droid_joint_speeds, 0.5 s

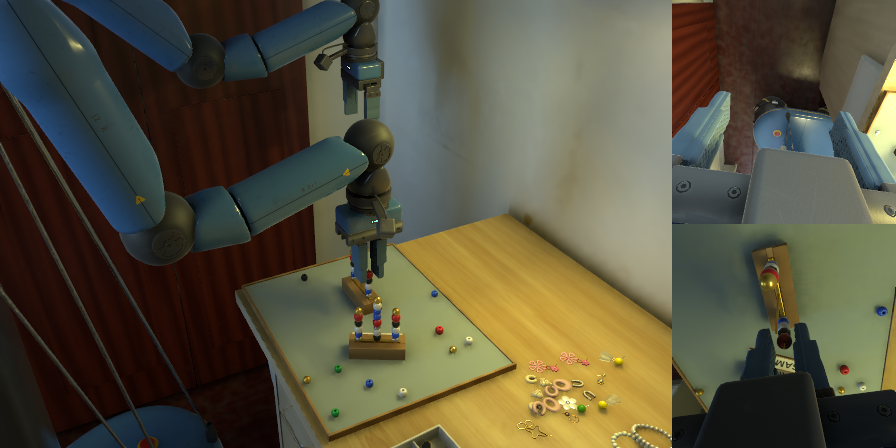R joints -7 11 94 0 -104 -86, 497 -166 86, 0 0 -100, 100 5 0, 20. L joints -1 38 70 0 -108 1, 645 204 197, 0 0 -100, 0 -100 0, 94. Torso joints 704. Base. Camera 141 -957 695, 30 80 -51, 93 -37 -3

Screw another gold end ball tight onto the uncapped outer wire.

[0.01, -0.05, 0.19, 0.00, -0.14, 0.20, 0.78, 0.00, 0.00, 0.01, 0.00, 0.00, 0.00, 0.00, 0.000, 0.000, 0.000, 0.000]
